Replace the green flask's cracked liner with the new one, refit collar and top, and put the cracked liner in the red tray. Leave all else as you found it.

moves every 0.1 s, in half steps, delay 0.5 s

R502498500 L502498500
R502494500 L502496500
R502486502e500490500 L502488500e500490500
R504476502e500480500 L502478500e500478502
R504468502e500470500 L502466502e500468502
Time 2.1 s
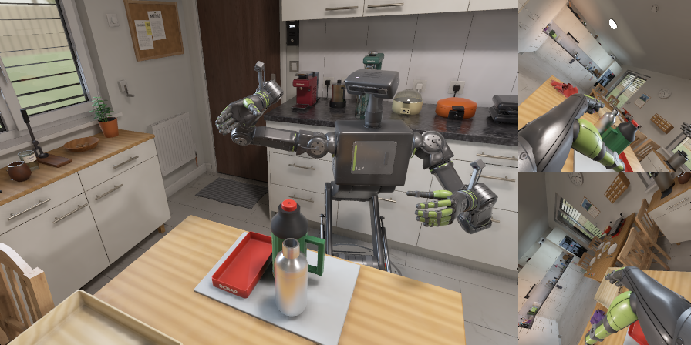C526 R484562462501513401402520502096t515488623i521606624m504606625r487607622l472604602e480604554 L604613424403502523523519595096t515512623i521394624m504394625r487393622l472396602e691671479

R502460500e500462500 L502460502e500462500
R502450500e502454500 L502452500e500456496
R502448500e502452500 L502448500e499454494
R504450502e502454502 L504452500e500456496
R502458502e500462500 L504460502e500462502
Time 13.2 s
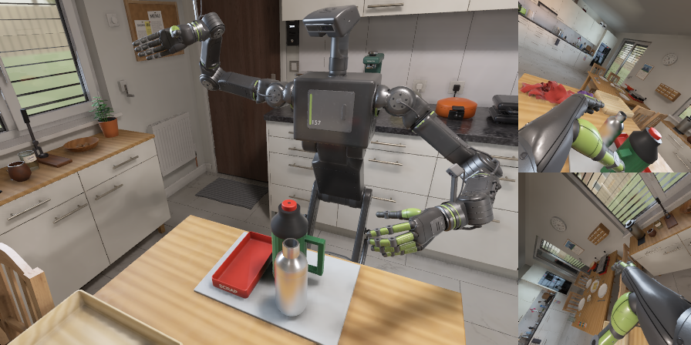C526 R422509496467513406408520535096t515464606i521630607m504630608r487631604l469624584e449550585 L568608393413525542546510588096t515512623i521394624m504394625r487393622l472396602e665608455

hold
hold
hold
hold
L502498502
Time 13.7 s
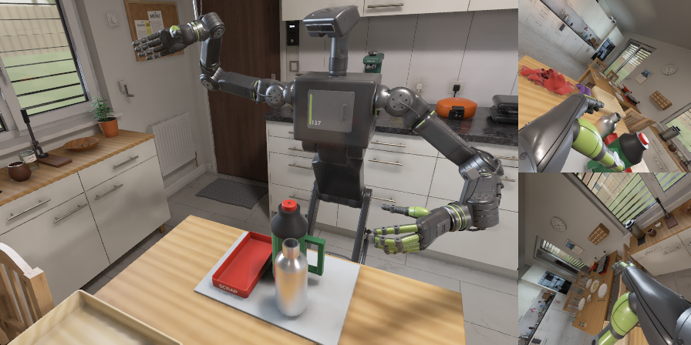C526 R422508496467513406408520535096t515464606i521630607m504630608r487631604l469624584e449550585 L570605393412514545546500589096t515512623i521394624m504394625r487393622l472396602e666608456

L502496502
hold
hold
L502498502
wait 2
R500500502
R498504500
R494512499500502500500
R490518497
R485522495502502500500
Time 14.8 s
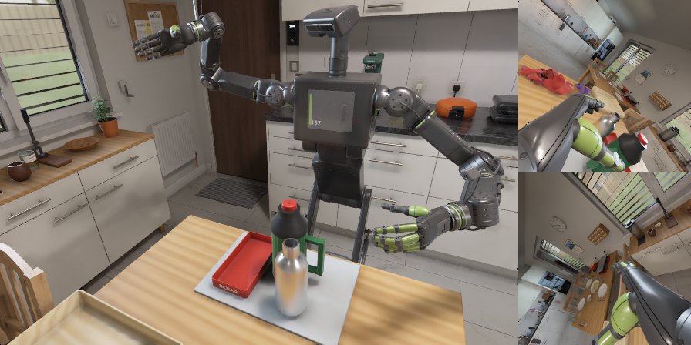C526 R422508496467513406408520535096t515464606i521630607m504630608r487631604l469624584e449550585 L570605393412514546546500589096t515512623i521394624m504394625r487393622l472396602e666608455

R483526494502502500500
R483534490502502500500e498518504
R485540485502502502500e498520504
R486542483502502502500e496524498
R486548479e493526495
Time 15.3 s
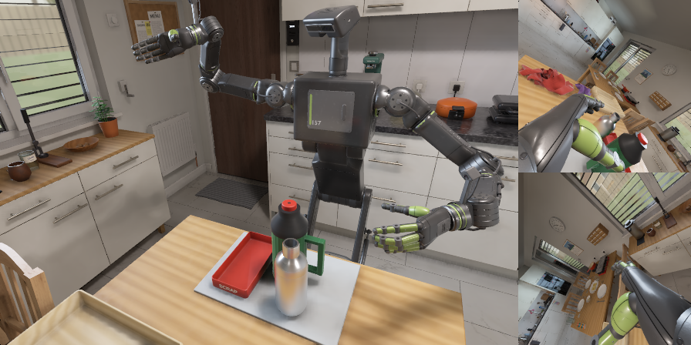C526 R419513495466514407409520536096t515464606i521630607m504630608r487631604l469624584e448553584 L570605393412514546546500589096t515512623i521394624m504394625r487393622l472396602e666608455

R490554475504498500500
R495556468504496502500
R498560462504496504500e493530487 Le500500500
R506564457506492503500e492534483
R515566450508488503500e490538477
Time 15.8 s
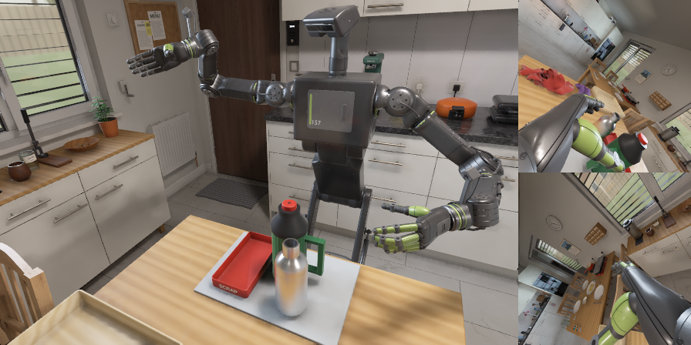C526 R414525490465515408409518538096t515464606i521630607m504630608r487631604l469624584e447559584 L570605393412514546546500589096t515512623i521394624m504394625r487393622l472396602e666608456

R523574446511488505500
R533574441515486509500e490538463
R542576436523482512500e490540455
R554578431528478517500e491546447
R565578426534474521500e492548436
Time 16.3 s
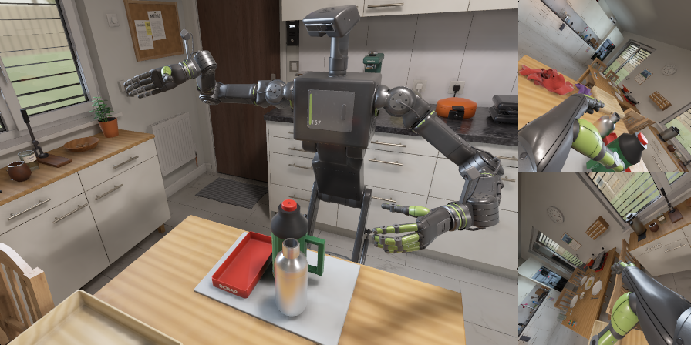C526 R415542479471520407407514533096t515464606i521630607m504630608r487631604l469624584e445568580 L570605393412514546546500589096t515512623i521394624m504394625r487393622l472396602e666608456

R577570422539472526500e493542426
R589562421539470534500e496534418
R597554424538468539500e500528416
R604544430536466541500e504520415
R607534438534466543500e508512413
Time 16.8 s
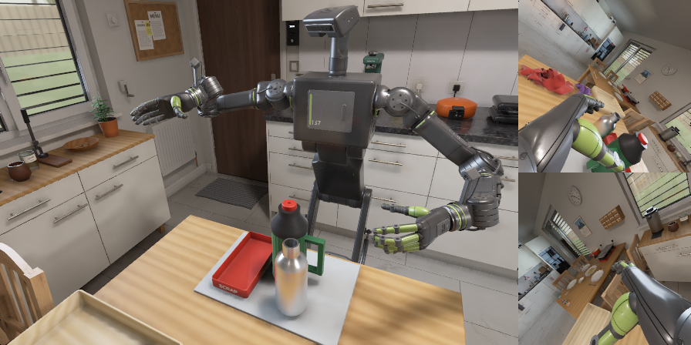C526 R428565460484538409401495515096t515464606i521630607m504630608r487631604l469624584e443580566 L570605393412514546546500589096t515512623i521394624m504394625r487393622l472396602e666608456

R604526448530468545500e512506416
R600520456528470546500e513502422
R593512465522472546500e514492430
R588508472518474544500e514488436
R576506479516478541500e517488442
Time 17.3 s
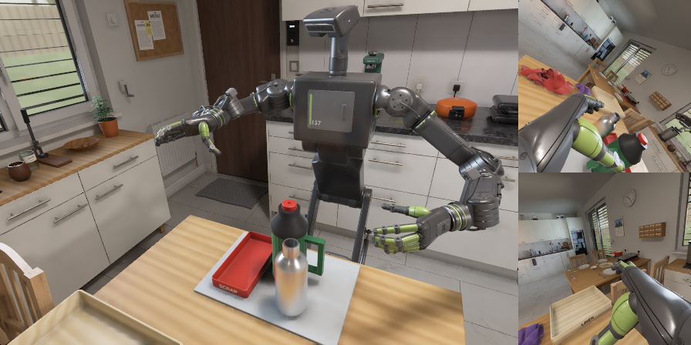C526 R455580440490564424411460478096t515464606i521630607m504630608r487631604l469624584e443587543 L570605393412514546546500589096t515512623i521394624m504394625r487393622l472396602e666608456

R567504486514480537500e515484450
R555502491511484531500e514486458
R546500494508488525500e513490465
R536498497506490520500e508492475
R522500498503492514500e508494483
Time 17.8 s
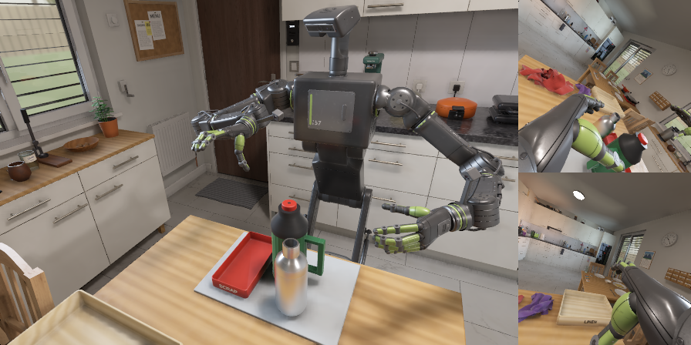C526 R480584430478573435444436447096t515464606i521630607m504630608r487631604l469624584e447585523 L570605393412514546546500589096t515512623i521394624m504394625r487393622l472396602e666608456

R512498501501496508500e503496492
hold
hold
R498500502500500500500
hold
